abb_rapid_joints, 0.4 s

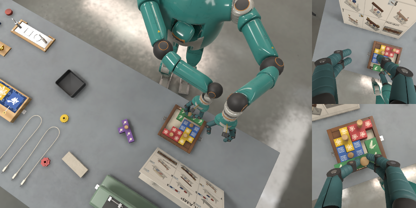R joints 104 -2 -73 46 -116 96 11, 535 118 124, 31 -27 -91, -56 -83 6, 11, tips 0 -15 145, 12 13 146, -12 13 147. L joints 92 54 -49 75 -108 94 -60, 642 240 277, 38 0 -92, -11 -99 -5, 59, tips 0 39 145, 12 -38 146, -12 -38 146. Torso joints 471. Base. Camera 846 4 1283, -27 -6 -96, -23 97 0
T_ROB_R: MoveAbsJ [104.1,-1.9,-72.7,46.1,-115.6,96.2,11.0], vmax, fine, tool0;
T_ROB_R: g_MoveTo 10.7;
T_ROB_R: Set_thumb [0.0,-15.0,145.1];
T_ROB_R: Set_index [11.5,12.7,145.7];
T_ROB_R: Set_middle [-11.5,13.0,146.6];
T_ROB_L: MoveAbsJ [91.8,53.8,-49.0,74.6,-108.0,93.9,-59.7], vmax, fine, tool0;
T_ROB_L: g_MoveTo 59.4;
T_ROB_L: Set_thumb [0.0,38.8,145.2];
T_ROB_L: Set_index [11.5,-37.6,146.4];
T_ROB_L: Set_middle [-11.5,-37.8,146.5];
Set_torso [471.1];
Set_base [0.0,0.0,0.0];

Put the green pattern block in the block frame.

T_ROB_R: MoveAbsJ [103.6,-4.2,-73.3,43.1,-115.9,95.1,11.4], vmax, fine, tool0;
T_ROB_R: g_MoveTo 0.0;
T_ROB_R: Set_thumb [0.0,12.4,130.8];
T_ROB_R: Set_index [11.5,-10.9,133.0];
T_ROB_R: Set_middle [-11.5,-11.4,134.8];
T_ROB_L: MoveAbsJ [91.7,53.9,-48.9,74.7,-107.9,93.9,-59.8], vmax, fine, tool0;
T_ROB_L: g_MoveTo 59.7;
T_ROB_L: Set_thumb [0.0,39.1,145.3];
T_ROB_L: Set_index [11.5,-37.9,146.4];
T_ROB_L: Set_middle [-11.5,-38.1,146.5];
Set_base [0.0,-0.1,0.0];
